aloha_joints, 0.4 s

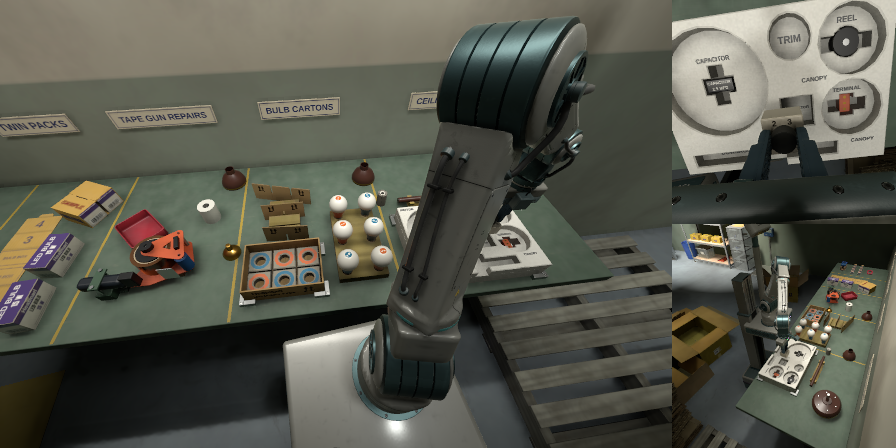R joints 18 21 -44 112 18 55 -62, 322 -354 160, 0 1 -100, -14 -99 -1, 25. Torso joints 514. Base. Camera -3 133 668, 60 -13 -79, -22 -98 0
[0.306, 0.366, -0.762, 1.949, 0.318, 0.952, -1.087, 0.23, 0.514, 0.000, 0.000, 0.000]

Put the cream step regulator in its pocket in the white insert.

[0.401, 0.458, -0.712, 1.954, 0.396, 0.871, -1.184, 0.21, 0.514, 0.000, 0.000, 0.000]
